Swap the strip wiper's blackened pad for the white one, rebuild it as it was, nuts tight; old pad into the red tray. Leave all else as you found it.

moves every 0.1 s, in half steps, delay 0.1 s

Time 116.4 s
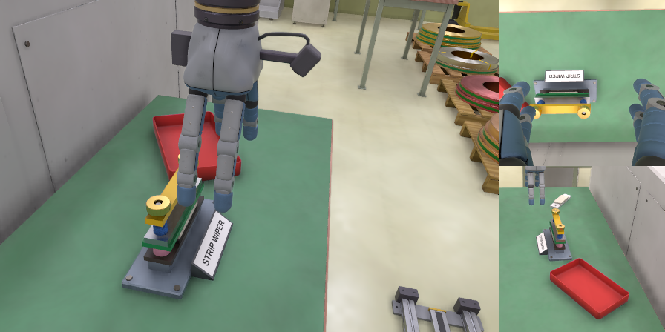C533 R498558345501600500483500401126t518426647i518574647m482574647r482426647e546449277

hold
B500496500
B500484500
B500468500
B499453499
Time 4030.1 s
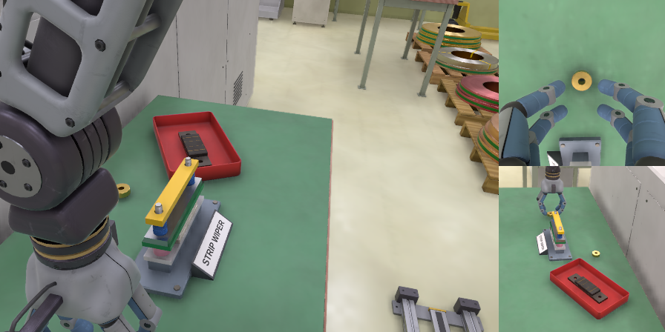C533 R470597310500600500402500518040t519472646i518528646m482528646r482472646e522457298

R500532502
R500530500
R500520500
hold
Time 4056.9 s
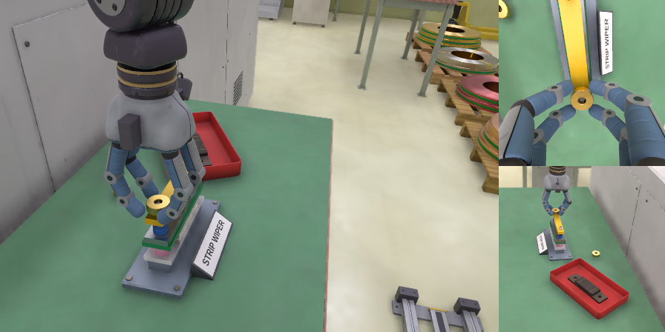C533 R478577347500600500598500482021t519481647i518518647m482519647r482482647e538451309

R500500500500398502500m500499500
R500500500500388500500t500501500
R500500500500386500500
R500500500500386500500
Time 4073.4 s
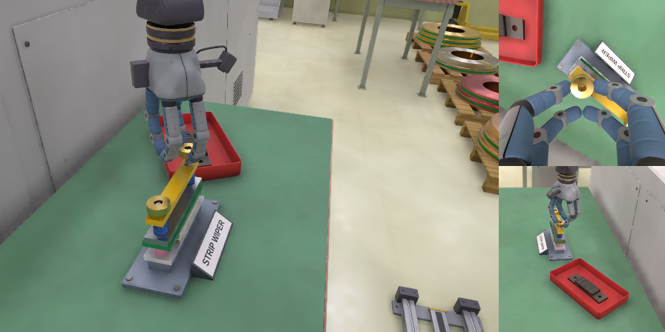C533 R479573374500600500553499415025t518480647i518521647m482509643r482491643e537456322

R500514500t500505498i500492498m500505502r500495502
R500514500t500506498i500491497m500503501r500497501
Rm500501500r500499500
R500504500t500507497i500489496m500499499r500501499
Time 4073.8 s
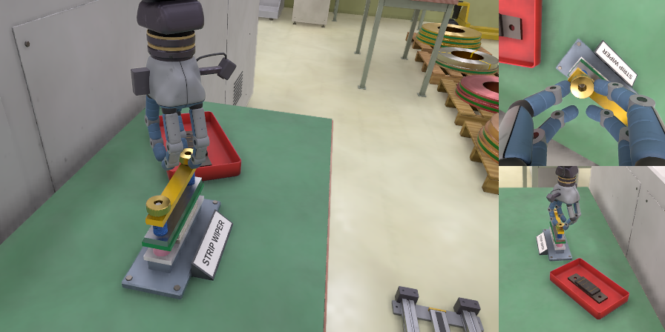C533 R479576374500600500553499415025t518480647i518521647m482513645r482487645e536457323

Rt500510497i499487496m500496498r500504498
Rt500511496i499485495m500494498r500506498
R500500500500502502500t500513496i499482494m500492497r500508497
R498500502500518502500
R497500506500542500500t500512496i499483494m500498499r500502499
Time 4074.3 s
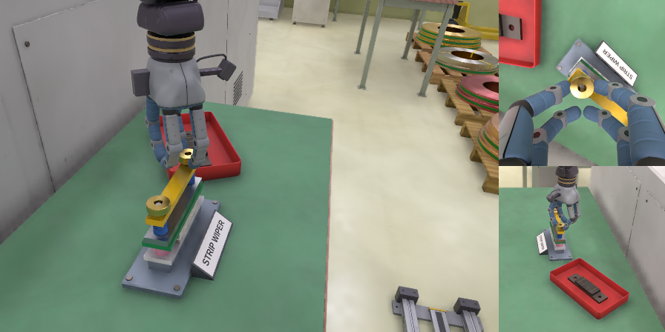C533 R479576374500600500551500414024t518481647i518521647m482507642r482493642e536457323

R497502512500574498500t500510496i499486495m500501500r500499500
R498500516500598500500t500508497i499488496m500503501r500497501
R500500518500612500500t501507498i499490497m500504502r500496502
R504500518498614500500i499490497m500504502r500496502
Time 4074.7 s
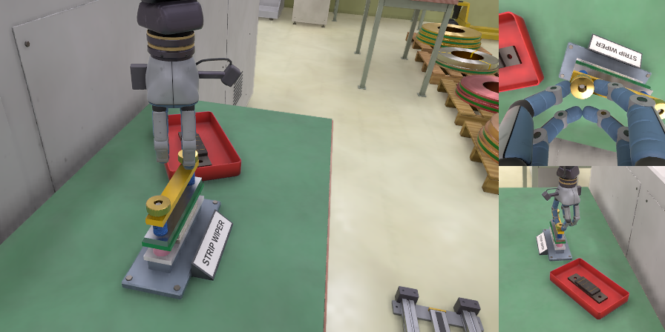C533 R479576376500600500499500400025t518481647i518521647m482508643r482492643e535458324

R508502515498614500500i499489497m500502501r500498501
R512500515500616500500i499489497
R514500513500616498500i499490497r500499500
R515500508498616500500i499490497m500501500
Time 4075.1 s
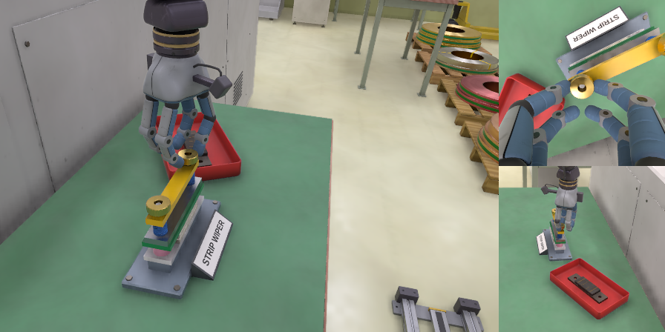C533 R480576379500600500434500425025t519480647i518521647m482511644r482489644e536458325

R517502504498614500500t500506498i499490497
R518500502500614500500i499491498
R518500498500614498500i499490497
R518500496500616500500t500508498i499489497m500499500r500501500
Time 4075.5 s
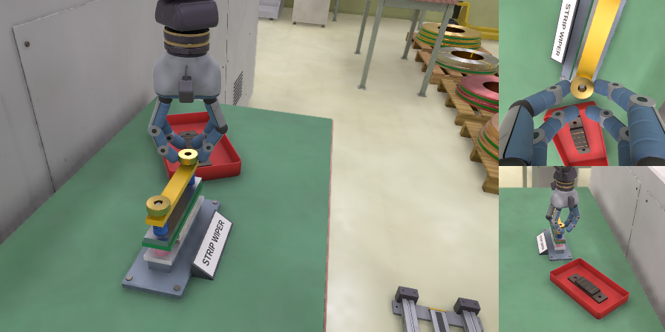C533 R484576381500600500400500505025t518480647i518522647m482512644r482488644e538457326

R515502492498616500500t500508497i499488496
R513500488498616500500
R511500487498616500500t500507498i499489497
R508500485500614500500t500506498i499490497m500501500r500499500
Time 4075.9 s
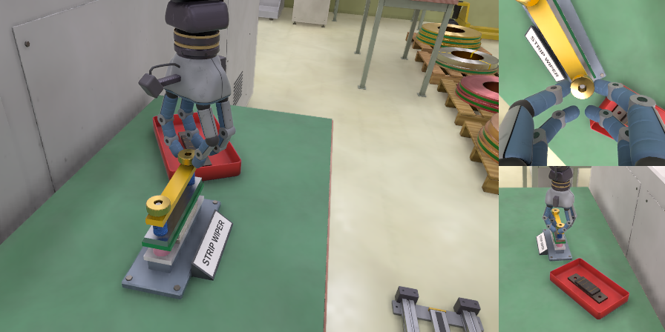C533 R487576379500600500435500576025t518481647i518521647m482511644r482489644e540456324

R504500483500614498500
R500500482498614498500i499491498
R498500482498616500500
R496500482500616500500t500507498i499489497m500499500r500501500
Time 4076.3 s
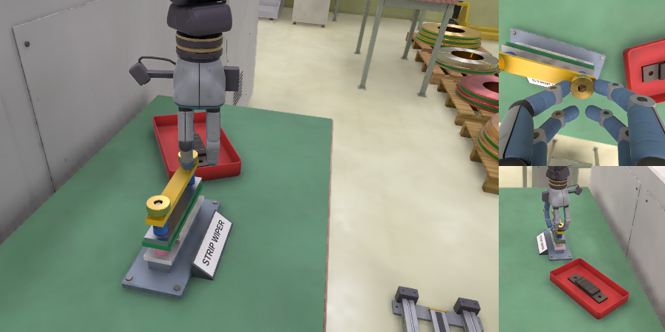C533 R488576375500600500509500600025t518480647i518521647m482512644r482488644e540455322

R490500483500616500500t500508497i499488496
R488500485498616500500i499488496
R485500490498616500500i499489497
R483500492498614498500t501506498i499490497m500501500r500499500
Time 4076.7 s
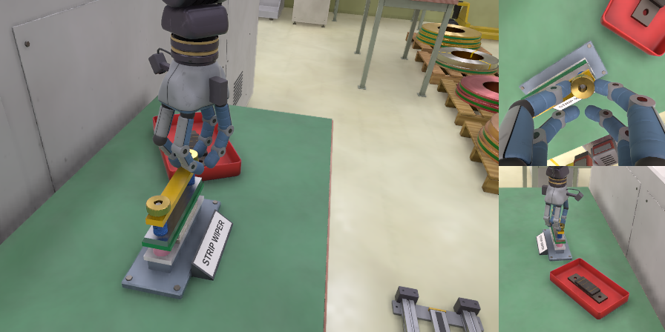C533 R486576372500600500579500562025t518481647i518521647m482511644r482489644e540455321

R481500496500614498500i499490497
R482500498500614500500i499490497
R482500502500616500500t500506498i499490497
R485500506498608500500t500507497i499487496m500499499r500501499
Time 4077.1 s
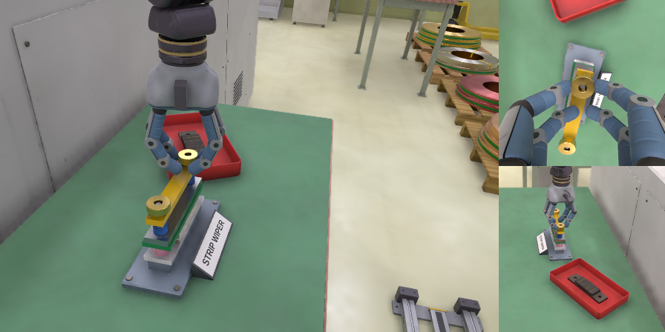C533 R482576371500600500599500487025t519481647i518522647m482512644r482488644e537456321

R491500505500570500500t500508497i499487496m500498499r500502499
R496500502500530500500i499486496m500497499r500503499
Rt500510497i499484495m500495499r500505499
Rt500511496i499483494m500495498r500505498
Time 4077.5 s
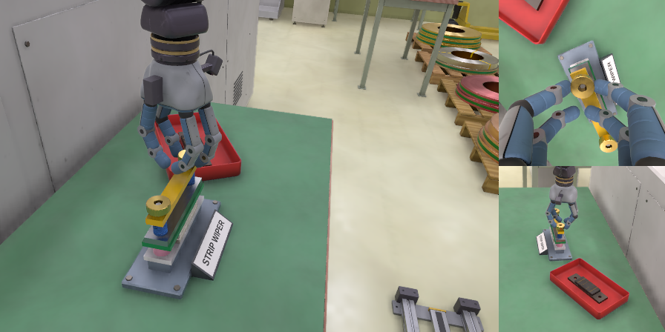C533 R481576372500600500585500448025t519481646i518521647m482510643r482490643e537456322

R500500500500498500500t500508497i499487496m500498499r500502499
R502500498500492500500t500503499i500496499m500501500r500499500
R502500498500482500500t500499500i500501500m500503501r500497501
R506500497500464502500m500503501r500497501
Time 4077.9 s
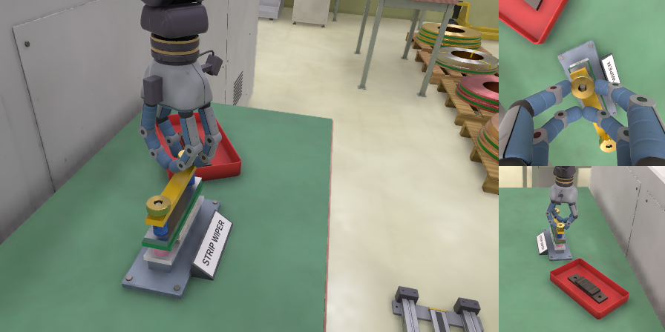C533 R481576372500600500587500450025t519480647i518522647m482508642r482492642e537456322

R508502497500446502500t500499500i500501500m500503501r500497501
R514500496502422500500i500501500m500503501r500497501
R516500496502400500500t500497500i500503500m500504501r500496501
R516498500500388500500t500496500i500504500m500509502r500491502
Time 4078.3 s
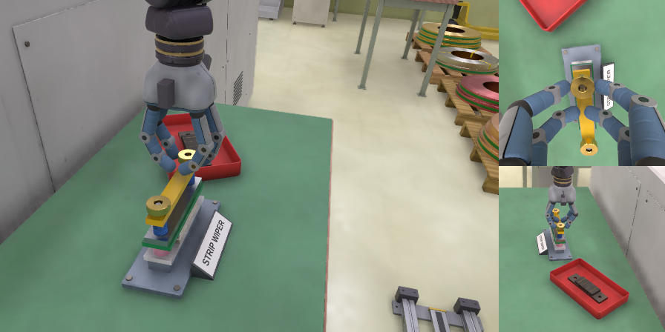C533 R483576371500600500600500492029t519479647i518524647m482511643r482489643e538455321

R517500504500384500500i500502500m500511502r500489502
R515500508500384500500i500500499m500510502r500490502
R514500513502386500500
R510500515502386502500m500504501r500496501
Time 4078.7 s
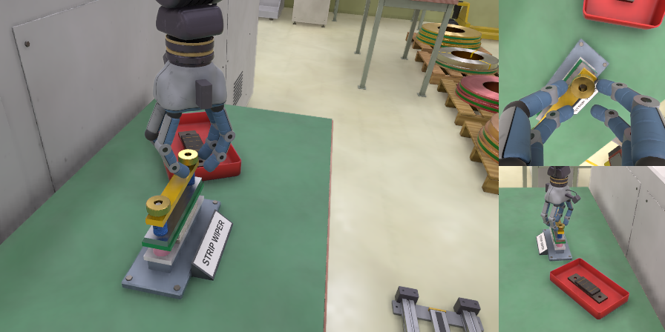C533 R486576372500600500575500566035t519475647i518526647m482522646r482478646e540455321

R506500515500386502500
R502500516500384500500
R498500516502384500500
R495500513502384500500
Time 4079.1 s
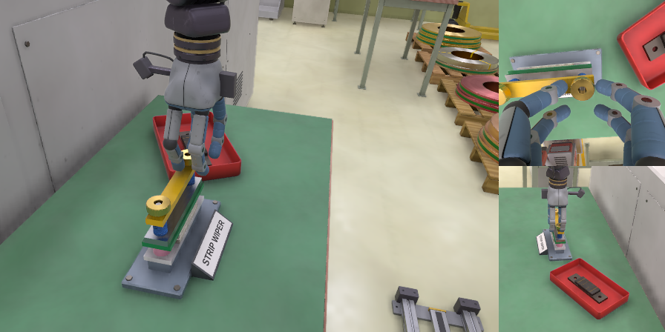C533 R487576375500600500514500599034t519475647i518525646m482524646r482476646e540455323

R493500511500386500500m500501500r500499500
R491500509500386500500
R491500507500386500500
R490500503502384500500
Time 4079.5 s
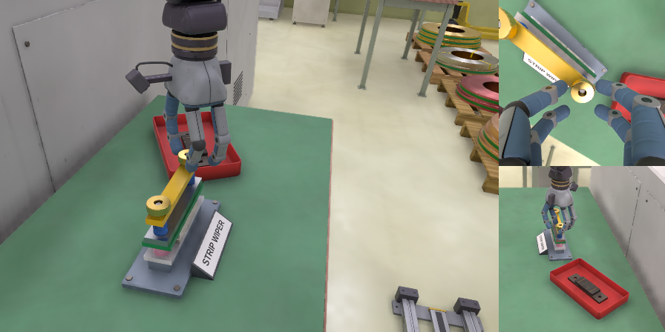C533 R486576378500600500431500572034t519475647i518525646m482525646r482475646e538457324

R490500499502384500500
R490498497500386502500
R492500497500386500500
R493500495500384500500
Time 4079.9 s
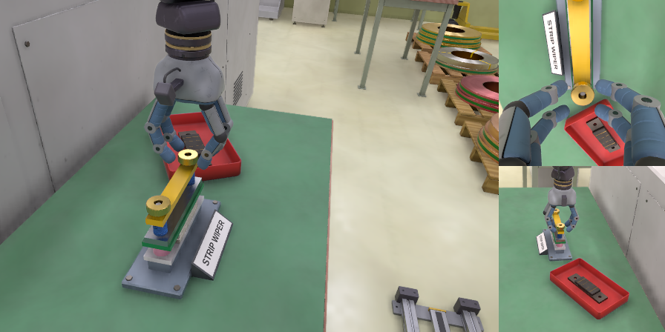C533 R484576378500600500401500510034t519475647i518525646m482525646r482475646e538457324

R495500493500384500500
R497500494500386502500
R501500494502386502500
R502500496502386500500
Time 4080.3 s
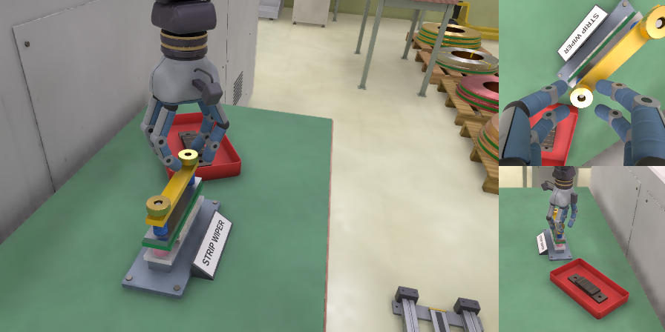C533 R483576377500600500424500435034t519475647i518525646m482525646r482475646e537457324

R502498496502384500500
R502500500500384500500
R502500500500386500500
R502502500500386500500
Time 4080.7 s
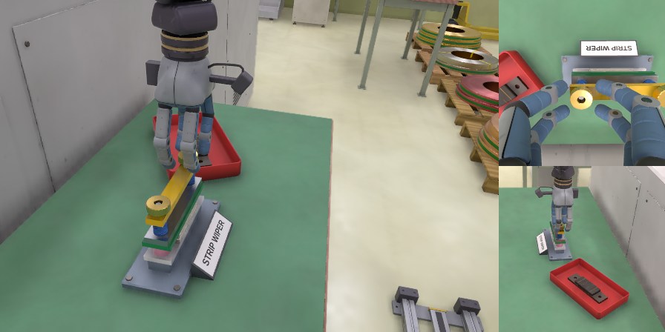C533 R483576376500600500504500400034t519475647i518525646m482525646r482475646e538457323

R500500500502392500500
R500498500502430500500
R500500500500470500500
hold
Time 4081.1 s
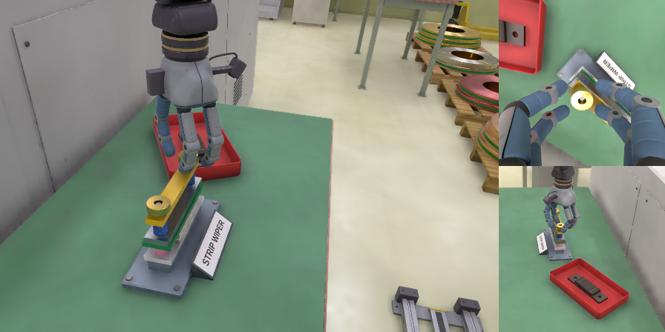C533 R483576376500600500559500419034t519475647i518525646m482525646r482475646e538456323

hold
Rt500502500i500499500m500499500r500501500
Rt500505500i500496500m500496500r500504500
Rt500505500
Rt500505500i500496500m500496500r500504500
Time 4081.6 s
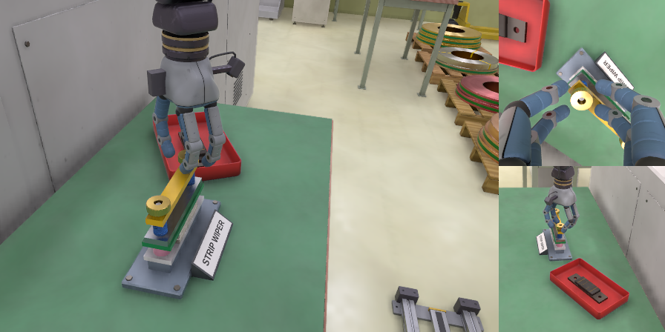C533 R483576376500600500561500421030t519478647i518524646m482523646r482477646e538457323

Rt500505500i500496500m500496500r500504500
Rt500505500i500496500m500496500r500504500
Rt500505500i500496500m500496500r500504500
Rt500505500i500496500m500496500r500504500
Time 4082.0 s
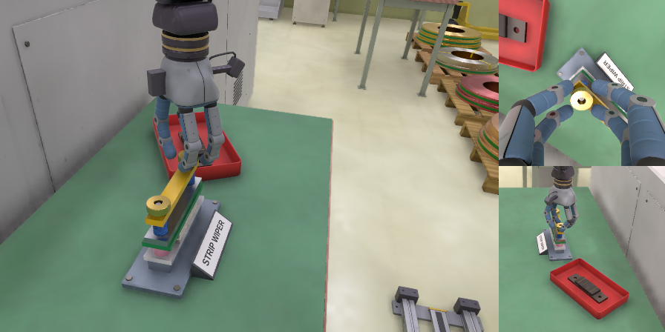C533 R483576376500600500561500421019t519484647i518519646m482519646r482481646e538457323

Rt500505500i500496500m500496500r500504500
Rt500505500i500496500m500496500r500504500
Rt500505499i500496500m500496500r500504500
Rt500500499i500496500m500496500r500504500
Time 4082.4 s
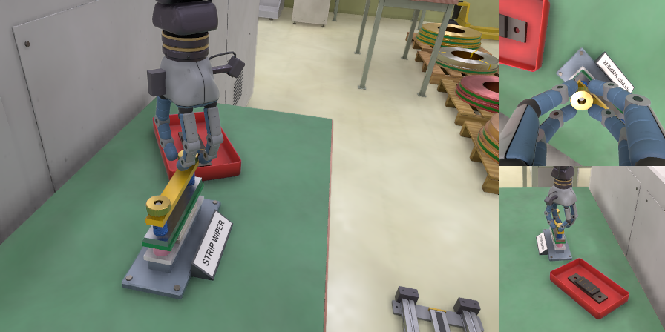C533 R483576376500600500561500421010t519489647i518515646m482514646r482486646e538457323

Ri500496500m500496500r500504500
Ri500496500m500498500r500505500
Ri500496500m500501500r500499500
Rt500503499i500497498m500496498r500504498
Rt500507498i500492496m500490496r500509496
Rt500508497i500490495m500488495r500512495
